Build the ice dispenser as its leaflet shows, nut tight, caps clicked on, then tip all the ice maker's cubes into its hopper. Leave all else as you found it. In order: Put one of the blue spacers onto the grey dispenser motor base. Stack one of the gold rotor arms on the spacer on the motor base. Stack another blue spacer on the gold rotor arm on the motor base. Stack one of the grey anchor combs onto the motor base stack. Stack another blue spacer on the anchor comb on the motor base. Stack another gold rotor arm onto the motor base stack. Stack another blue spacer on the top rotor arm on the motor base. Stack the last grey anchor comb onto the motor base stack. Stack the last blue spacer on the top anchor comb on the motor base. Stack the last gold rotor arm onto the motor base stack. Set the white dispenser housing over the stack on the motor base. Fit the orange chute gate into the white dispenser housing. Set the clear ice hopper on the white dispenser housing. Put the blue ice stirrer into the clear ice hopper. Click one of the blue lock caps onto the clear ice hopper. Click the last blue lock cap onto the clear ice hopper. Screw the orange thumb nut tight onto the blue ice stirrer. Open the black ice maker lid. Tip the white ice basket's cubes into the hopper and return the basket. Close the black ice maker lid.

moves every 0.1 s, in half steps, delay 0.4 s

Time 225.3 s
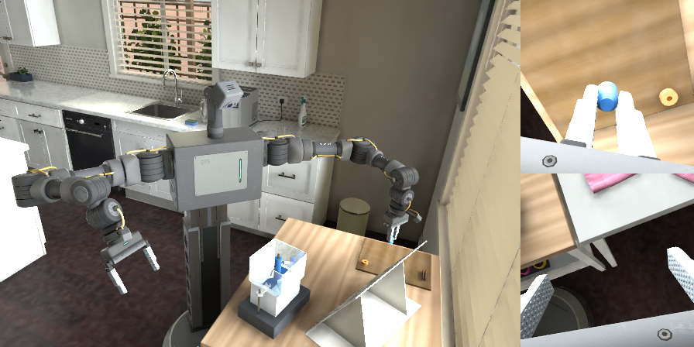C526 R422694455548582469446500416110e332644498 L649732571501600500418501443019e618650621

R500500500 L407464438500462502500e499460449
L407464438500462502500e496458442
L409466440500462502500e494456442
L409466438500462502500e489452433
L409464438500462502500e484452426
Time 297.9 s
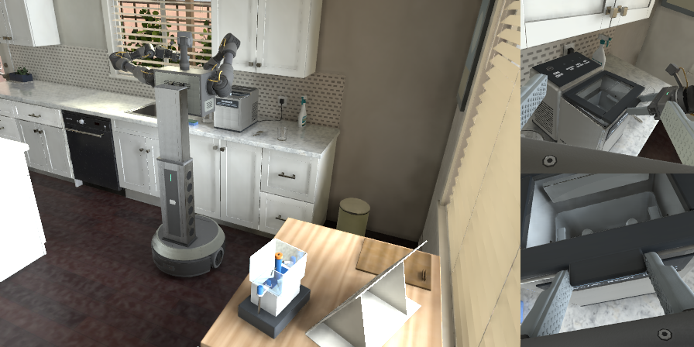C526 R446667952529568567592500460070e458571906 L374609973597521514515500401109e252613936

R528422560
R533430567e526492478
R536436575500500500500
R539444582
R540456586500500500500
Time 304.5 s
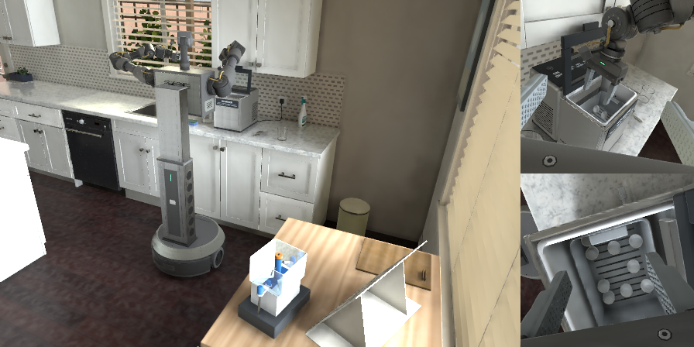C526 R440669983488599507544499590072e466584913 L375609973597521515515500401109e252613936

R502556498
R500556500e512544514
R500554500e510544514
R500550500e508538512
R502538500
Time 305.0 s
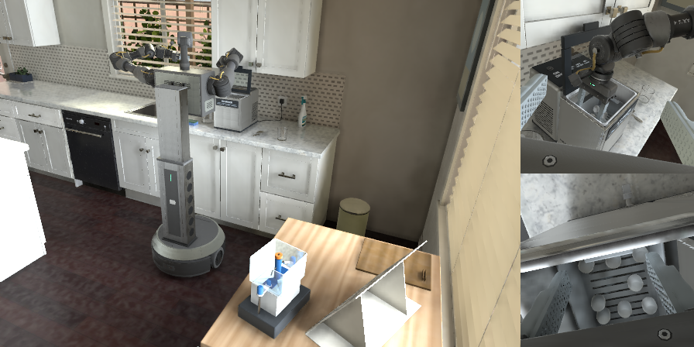C526 R438686984490599504540500591072e463598921 L375609973597521514515500401109e252613936

R502524500
R502512498
hold
hold
hold
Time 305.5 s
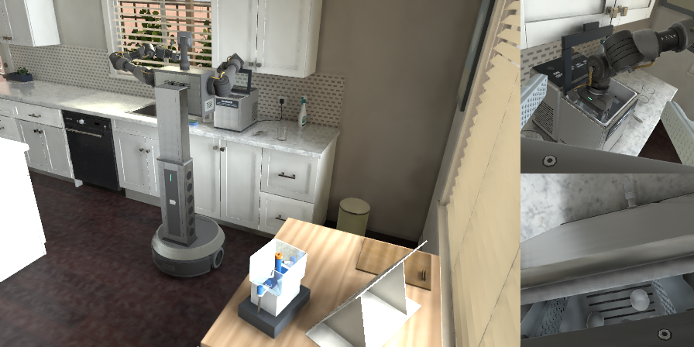C526 R438697984490599504540500591072e464606923 L375609973597521514515500401109e252613936

R500500500500500498473
hold
hold
hold
hold
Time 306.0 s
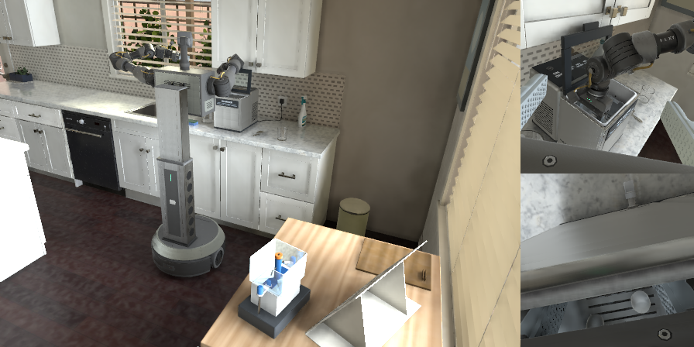C526 R438698984490599504540500591072e465607923 L375609973597521514515500401109e252613936

hold
hold
hold
R500492500
R500476498
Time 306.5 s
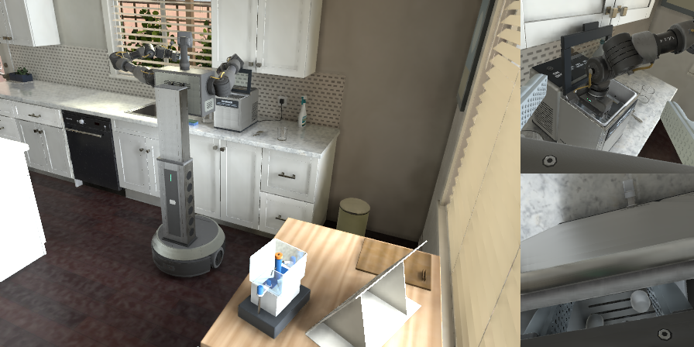C526 R438698984491600504540499591060e464607924 L375609973597521514515500401109e252613936

R502462498
R502456498
R501448496
R500434498
R500426498
R500422500
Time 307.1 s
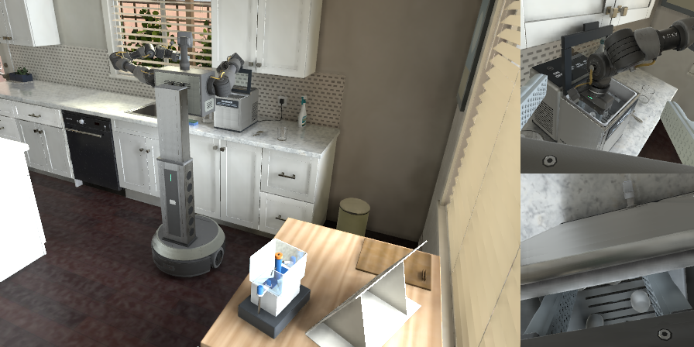C526 R438693984491599505540499591059e464603922 L375609973597521514515500401109e252613936

R500420498
R500422498
R498422498
R500422500
R500422500
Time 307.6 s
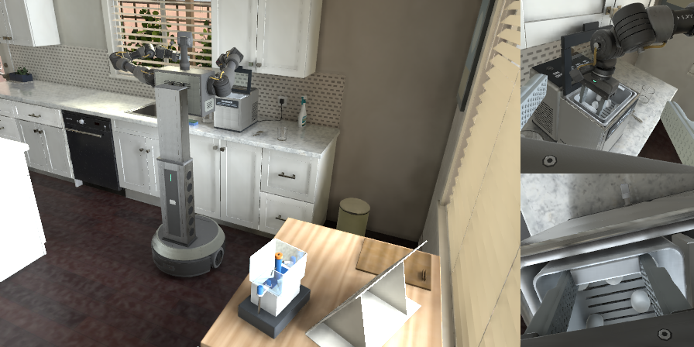C526 R438676984491599505541499591059e462592918 L375609973597521514515500401109e252613936

R500424500
R500438498
R500466498
hold
hold
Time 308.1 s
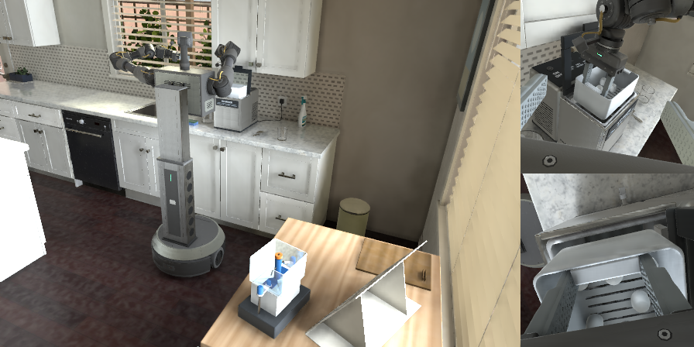C526 R438658984491599505540500591059e457584915 L375609973597521514515500401109e252613936

hold
hold
hold
B496500504
B488500512
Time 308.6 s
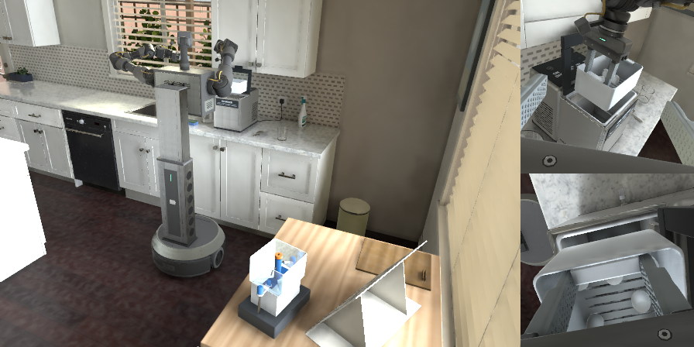C526 R438650984491599505540499591059e454581913 L375609973597521514515500401109e252613936

B478500522
R493494491 B470499532
L490494486 B462498541
R491494490 L490496488 B453498549
B446497554
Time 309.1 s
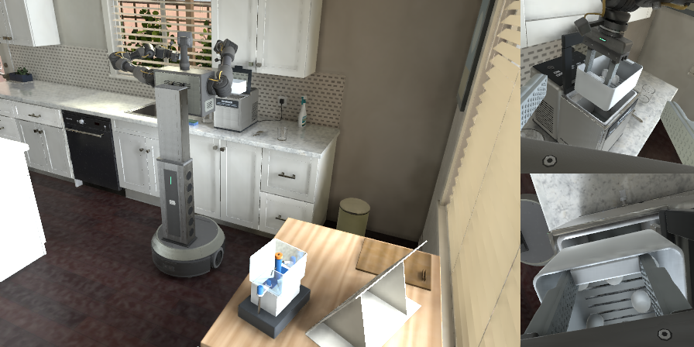C526 R436651984491599504539500592059e452581912 L373610972597521515516500401109e250613933

B440497560
R501496494 B436496566
B431496569
B428495573
R501496494 B426495575
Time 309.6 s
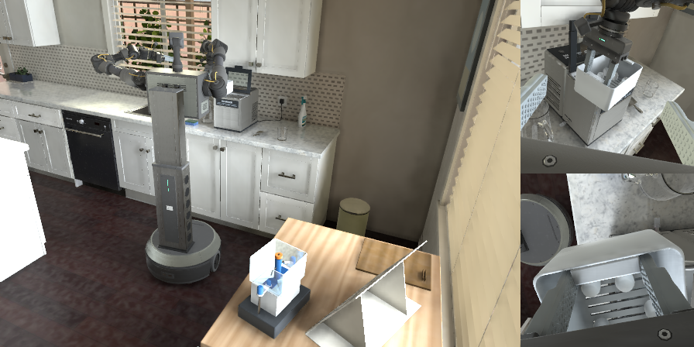C526 R407651971490599503525500597059e434581903 L346610949593521530530500405109e231613893

B424494577
B425495575
L504498499 B426495573
B430495570
B433495568
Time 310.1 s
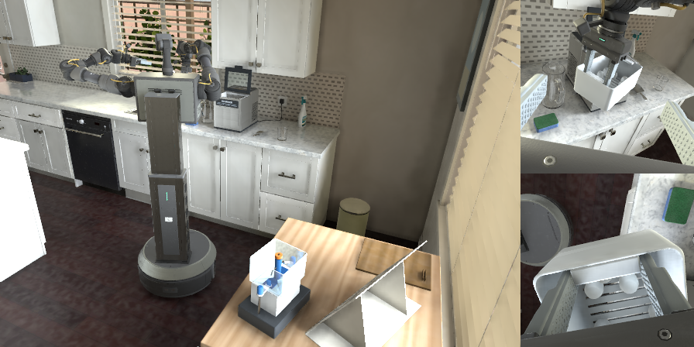C526 R364651939490599500500500600059e408581880 L311610903583521552553500415109e214613820

B438496562
B444497555
L505500505 B451497549
R505502507 B457498543
B465498534
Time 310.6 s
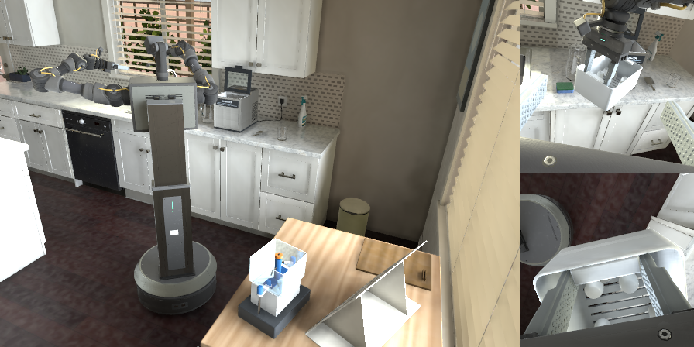C526 R330650895490599498474499597059e387581850 L288609846566521572573500432109e216614741

B473499525
R503500507 B482499517
L501502508 B492499508
B496499501
B493499494
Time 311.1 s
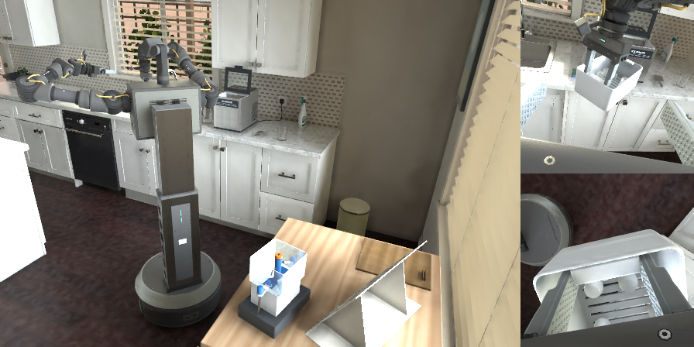C526 R315650860490599496457499590059e378581825 L282609804552521583585500447109e230613686

B486499486
B479500476
R510492488 L508494487 B472500466
L510494491 B465501458
B459501450
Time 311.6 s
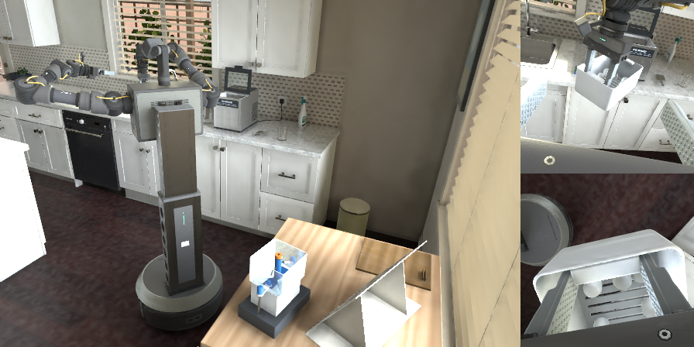C526 R315651856491599496456500590059e379581822 L282610801551521583585500448109e232613682

B453502442
R502500502 L502500502 B448503436
R503496496 B443504431
B438504427
B435505424
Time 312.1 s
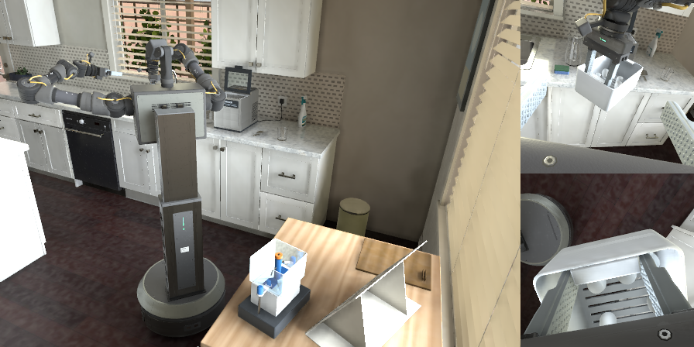C526 R336650849490599497466499594059e397581809 L298609797560521577579500439109e235613686

B431506419
R502498498500502498500 B427506417
L500500498 B426507418
B424507415
B423507415
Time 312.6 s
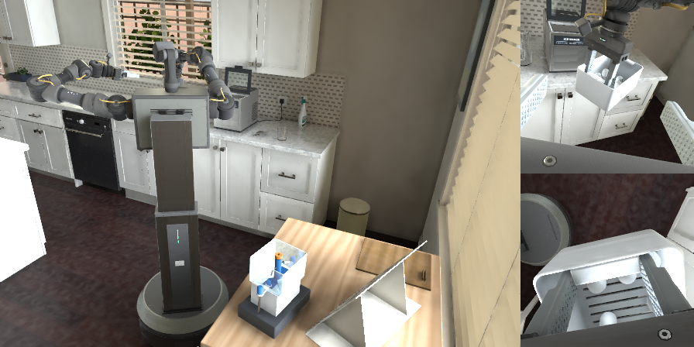C526 R378650830490599499488500599059e427581777 L329609789576521562563500422109e241613695

B421507416
B422507416
B423507416
B424507418
B426507421
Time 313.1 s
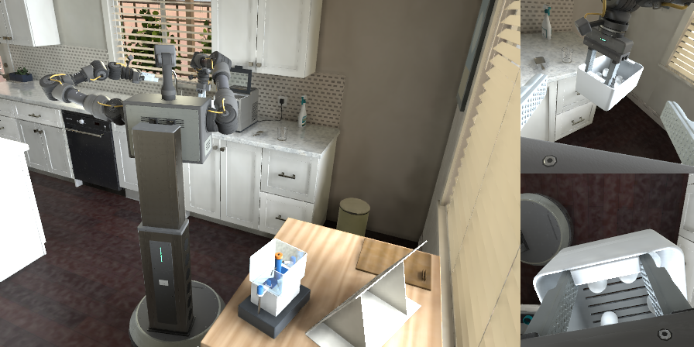C526 R424651792490599502519500598059e455581727 L365609767591521536537500407109e253613703

B428506424
R496498499 B432506428
B435505432
B439505435
B444504441
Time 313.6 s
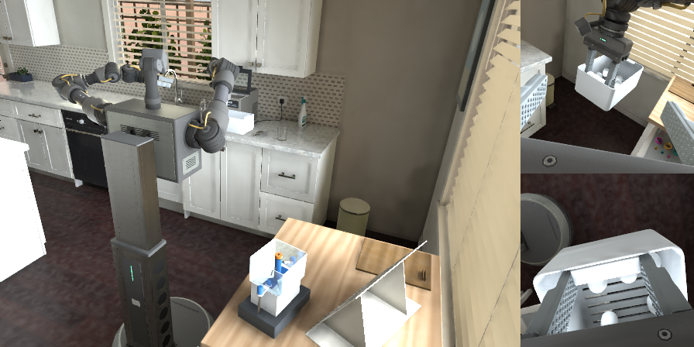C526 R456650741491599505548500588059e466581669 L392609735598521507507500400109e266613708

L498500502 B450504446
B454503454
R499500504 B461503461
B467502469
B474502476
